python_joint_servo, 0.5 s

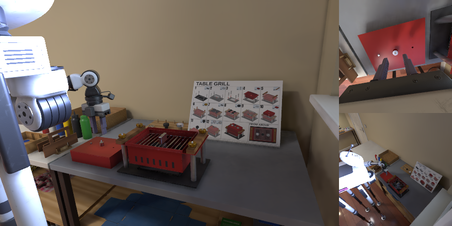R joints -105 89 81 143 83 96 127, 483 165 119, 0 -1 -100, 27 -96 1, 40. Torso joints 618. Base. Camera 35 -621 423, 73 63 -28, 64 -77 -6
arm.servo_j([-1.836, 1.552, 1.407, 2.489, 1.448, 1.682, 2.210])
arm.gripper.move(0.040)
torso.move(0.618)
base.move(0.000, 0.000, 0.000)

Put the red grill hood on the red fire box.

arm.servo_j([-1.837, 1.538, 1.454, 2.495, 1.497, 1.666, 2.208])
